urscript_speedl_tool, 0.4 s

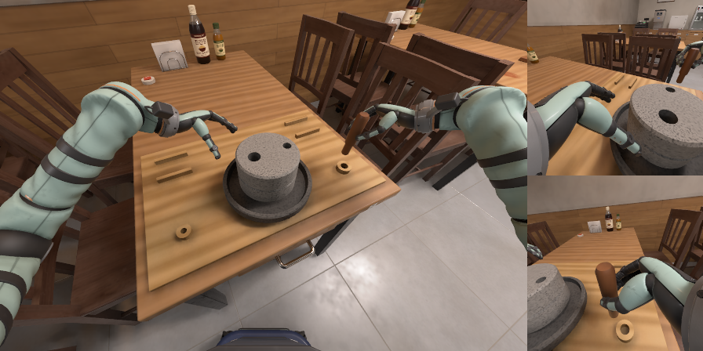R 229 283 363, -76 64 -13, -17 0 99, 22, tips 13 21 104, 17 55 106, 4 55 105. L -92 288 336, 67 72 -18, -26 0 -96, 81, tips 13 11 103, 18 -89 104, 4 -90 105. Base. Head 0 31. Camera 442, 0 78 62, 100 0 0

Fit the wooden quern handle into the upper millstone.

speedl(in_tool([0.215, -0.005, -0.007, 0.07, -0.01, -0.08]), a=5) # right
rq_move(232) # right
set_thumb([0.000, 0.000, 0.000]) # right
set_index([0.000, 0.000, 0.000]) # right
set_middle([0.000, 0.000, 0.000]) # right
speedl(in_tool([0.000, 0.000, 0.000, 0.00, 0.00, 0.00]), a=5) # left
rq_move(0) # left
set_thumb([0.000, 0.000, 0.000]) # left
set_index([0.000, 0.000, 0.000]) # left
set_middle([0.000, 0.000, 0.000]) # left
set_base([0.000, 0.000, 0.000])
set_head([0.00, 0.00])
